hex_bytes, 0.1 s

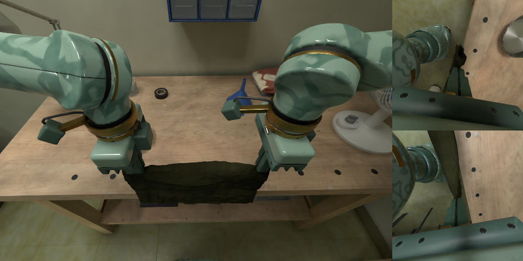R 136 314 173, -1 100 -3, 0 3 100, 2. L -119 316 170, 1 100 -2, -2 2 100, 2. Base. Head 0 50. Camera 1391, 0 77 64, 100 0 0

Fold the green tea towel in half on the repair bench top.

800807877828800802FFF7FE805875824802801FF3800800800800800
